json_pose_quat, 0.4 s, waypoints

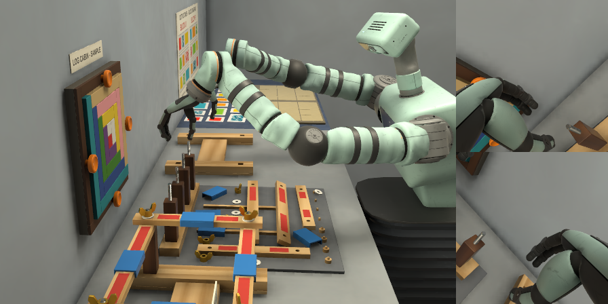R 684 14 223, 0 0 -100, 100 4 0, 42, tips 12 12 104, 18 66 105, 3 67 105. L 722 212 224, 0 0 -100, -100 -1 0, 41, tips 13 -12 104, 18 -66 105, 4 -66 105. Base. Camera 517 1462 625, 6 -94 -33, -100 -6 0
{"right": {"position": [0.684, 0.014, 0.223], "rotation": [0.001, -0.693, -0.721, 0.002], "gripper": 0.042, "thumb": [0.012, 0.012, 0.104], "index": [0.018, 0.066, 0.105], "middle": [0.003, 0.067, 0.105]}, "left": {"position": [0.722, 0.212, 0.224], "rotation": [0.000, 0.711, -0.703, 0.000], "gripper": 0.041, "thumb": [0.013, -0.012, 0.104], "index": [0.018, -0.066, 0.105], "middle": [0.004, -0.066, 0.105]}, "base": [0.000, 0.000, 0.000]}

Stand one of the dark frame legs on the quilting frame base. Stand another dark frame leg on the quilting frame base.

{"right": {"position": [0.684, 0.015, 0.223], "rotation": [0.001, -0.693, -0.721, 0.001], "thumb": [0.013, 0.012, 0.104], "middle": [0.004, 0.067, 0.105]}, "left": {"position": [0.721, 0.212, 0.224], "rotation": [-0.001, 0.711, -0.703, 0.000], "gripper": 0.042}, "base": [-0.007, 0.079, -0.015]}
